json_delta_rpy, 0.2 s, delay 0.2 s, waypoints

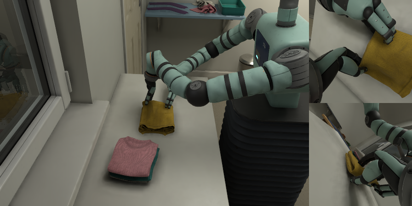R 463 21 830, 26 61 -75, 0 77 64, 45, tips 12 11 105, 18 68 105, 3 68 105. L 562 34 852, 27 62 -74, 1 77 64, 4, tips 15 -31 104, 18 -48 105, 4 -48 105. Base. Camera 450 1002 1542, 6 -81 -58, -100 -8 1

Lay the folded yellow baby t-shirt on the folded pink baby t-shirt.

{"right": {"position": {"x": 0.4, "y": 4.9, "z": -2.1}, "rotation": {"roll": 2.6, "pitch": -0.2, "yaw": 0.2}, "grip": 0.28, "thumb": {"thumb_x": 0.5, "thumb_y": 11.4, "thumb_z": -1.3}, "index": {"index_x": 0.0, "index_y": -8.1, "index_z": -0.5}, "middle": {"middle_x": 0.0, "middle_y": -5.8, "middle_z": -0.9}}, "left": {"position": {"x": 0.0, "y": -0.1, "z": 0.0}, "grip": 0.00, "thumb": {"thumb_x": -0.2, "thumb_y": -17.1, "thumb_z": -7.0}, "index": {"index_x": -1.1, "index_y": 11.9, "index_z": -5.0}, "middle": {"middle_x": 0.1, "middle_y": 5.6, "middle_z": -2.4}}, "base": {"forward": 0.1, "left": -0.2, "turn_left": 0.0}}
